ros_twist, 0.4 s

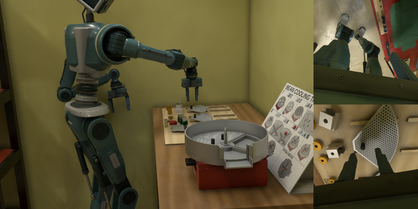R 577 -73 83, 0 -1 -100, 93 -37 0, 40. L 227 156 37, 0 -24 -97, 44 -87 22, 110. Base. Camera -627 -1659 549, 50 83 -24, 85 -53 -5

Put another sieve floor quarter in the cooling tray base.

right_twist: {linear: {x: -0.009, y: 0.015, z: -0.078}, angular: {x: 0.00, y: 0.00, z: 0.00}}
right_gripper: {position: 0.026}
left_twist: {linear: {x: 0.000, y: 0.000, z: 0.000}, angular: {x: 0.00, y: 0.00, z: 0.00}}
left_gripper: {position: 0.110}
cmd_vel: {linear: {x: 0.000, y: 0.000}, angular: {z: 0.000}}
